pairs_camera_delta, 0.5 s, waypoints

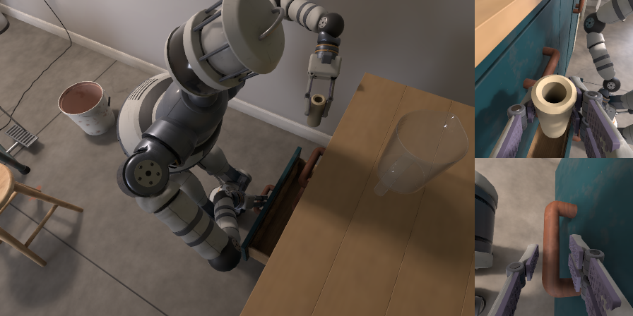R 84 165 1225, 57 9 81, 79 20 -58, 39. L 223 -136 856, -15 99 8, -97 -16 18, 37. Camera 1220, -6 -51 -86

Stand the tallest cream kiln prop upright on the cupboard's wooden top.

R: position x=-20 y=-3 z=-28 rotation rx=+0.1 ry=+0.1 rz=+0.0 | L: position x=+28 y=-68 z=-112 rotation rx=-1.4 ry=-8.2 rz=-13.3 grip=-10
